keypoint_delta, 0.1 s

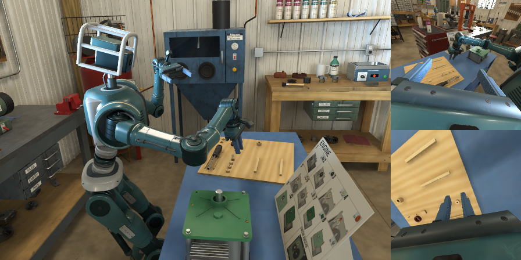R 170 550 1143, 22 97 8, -47 18 -87, 24. L -87 292 1454, 57 24 -78, -82 12 -56, 110. Base. Camera 682, -1 37 93, 100 4 0

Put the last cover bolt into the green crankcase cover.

R506508541473507497482500492 L500500500 B500500500
